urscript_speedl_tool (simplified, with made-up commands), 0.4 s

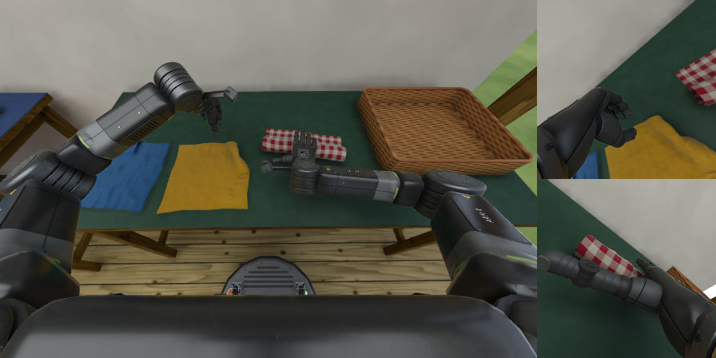R 102 531 407, 6 94 35, 14 -35 92, 96, tips 122 1 31, 27 146 94, 4 153 102, -18 145 97, -40 123 85. L -170 414 461, 0 100 0, -1 0 -100, 25, tips 15 -27 125, 21 -66 125, 4 -66 125, -13 -67 121, -28 -69 109. Base. Head 0 54. Camera 1332, 0 85 52, 100 0 0

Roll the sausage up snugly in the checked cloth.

right: speedl(in_tool([-0.003, -0.034, 0.033, -0.01, 0.01, 0.02]), a=5)
right: rq_move(0)
right: set_thumb([0.000, 0.000, 0.000])
right: set_index([0.000, 0.000, 0.000])
right: set_middle([0.000, 0.000, 0.000])
right: set_ring([0.000, 0.000, 0.000])
right: set_little([0.000, 0.000, 0.000])
left: speedl(in_tool([0.000, 0.000, 0.000, 0.00, 0.00, 0.00]), a=5)
left: rq_move(190)
left: set_thumb([0.000, 0.000, 0.000])
left: set_index([0.000, 0.000, 0.000])
left: set_middle([0.000, 0.000, 0.000])
left: set_ring([0.000, 0.000, 0.000])
left: set_little([0.000, 0.000, 0.000])
set_base([0.000, 0.000, 0.000])
set_head([0.00, 0.00])
